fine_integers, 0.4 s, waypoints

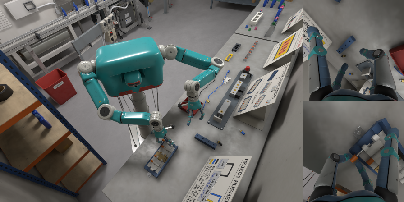R 457 93 31, 14 11 -98, 63 -78 1, 18, tips 0 -15 123, 91 0 113, 0 16 123, -91 0 113. L 424 324 144, 40 4 -91, -70 -63 -34, 44, tips 0 29 123, 92 0 112, 0 -29 123, -90 0 114. Camera 926 14 995, -64 7 -76, 22 97 -11
45730,9340,3072,-29011,-10247,-2636,1771,0,-1523,12327,9095,0,11317,0,1588,12330,-9097,0,11316,42439,32445,14384,-26013,12316,-5205,4435,0,2881,12329,9190,0,11229,0,-2894,12327,-8985,0,11393

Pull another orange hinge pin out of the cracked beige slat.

49046,5821,5857,-28688,-10265,-3684,1849,0,-1586,12327,9516,0,10918,0,1632,12327,-9517,0,10916,42446,32441,14389,-26014,12316,-5202,4436,0,2893,12329,9524,0,10919,0,-2968,12350,-9379,0,11041
